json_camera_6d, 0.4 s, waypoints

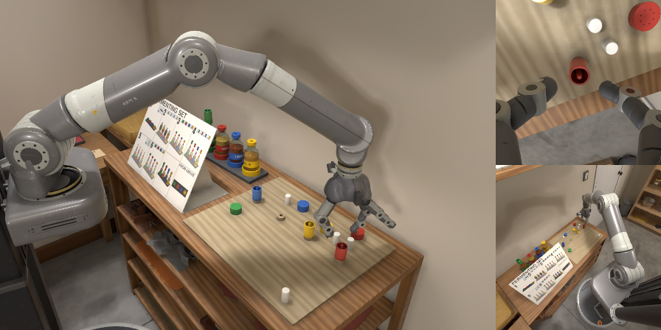R 252 168 1056, 3 86 51, 97 -14 18, 48, tips 0 -37 175, 30 123 158, 0 35 178, -30 124 157. Base. Camera 796, 1 -86 -50
{"arm": {"position": [0.252, 0.168, 1.056], "rotation": [-0.227, -0.495, 0.839, 0.974, -0.139, 0.181], "gripper": 0.048, "thumb": [0.000, -0.037, 0.175], "index": [0.030, 0.123, 0.158], "middle": [0.000, 0.035, 0.178], "ring": [-0.030, 0.124, 0.157]}, "base": [0.000, 0.000, 0.000]}

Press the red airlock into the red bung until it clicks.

{"arm": {"position": [0.256, 0.177, 1.053], "rotation": [-0.234, -0.492, 0.839, 0.972, -0.150, 0.183], "gripper": 0.048, "thumb": [0.000, -0.037, 0.175], "index": [0.030, 0.125, 0.157], "middle": [0.000, 0.035, 0.178], "ring": [-0.030, 0.124, 0.157]}, "base": [0.000, 0.000, 0.000]}
